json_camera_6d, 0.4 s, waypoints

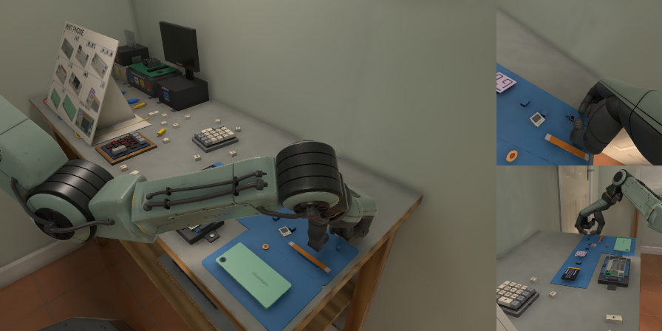R 149 135 590, 0 78 62, 76 -40 51, 3, tips 23 40 128, 24 72 130, 8 53 88, -13 49 78. Camera 461, -2 -83 -56
{"arm": {"position": [0.149, 0.135, 0.590], "rotation": [-0.649, -0.476, 0.593, 0.761, -0.402, 0.510], "gripper": 0.003, "thumb": [0.023, 0.040, 0.128], "index": [0.024, 0.072, 0.130], "middle": [0.008, 0.053, 0.088], "ring": [-0.013, 0.049, 0.078]}}

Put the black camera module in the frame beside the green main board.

{"arm": {"position": [0.149, 0.136, 0.592], "rotation": [-0.649, -0.476, 0.594, 0.761, -0.402, 0.510], "gripper": 0.004, "thumb": [0.022, 0.040, 0.129], "index": [0.024, 0.073, 0.130], "middle": [0.008, 0.053, 0.090], "ring": [-0.013, 0.049, 0.079]}}
